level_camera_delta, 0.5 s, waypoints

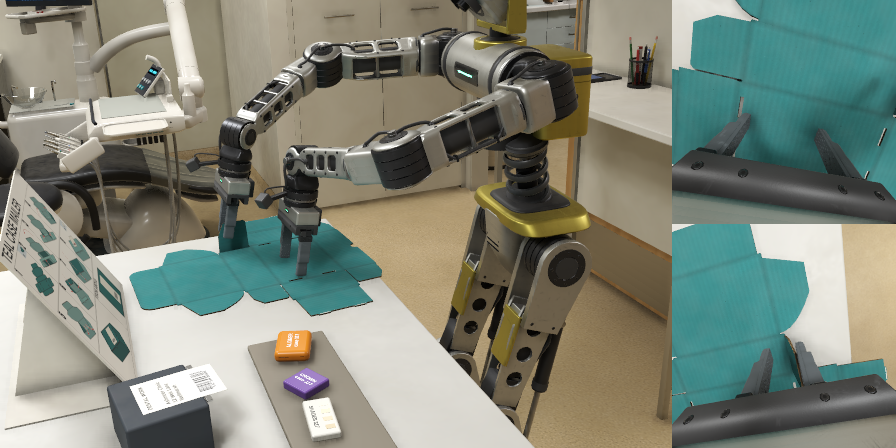R -266 598 1531, -21 97 -9, -37 0 93, 33. L -121 636 1436, -17 98 -7, -38 0 93, 90. Base. Camera 1502, -2 36 93, 100 5 0

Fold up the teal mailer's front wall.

R497512504500500501495 L502512502500501499501 B500500500
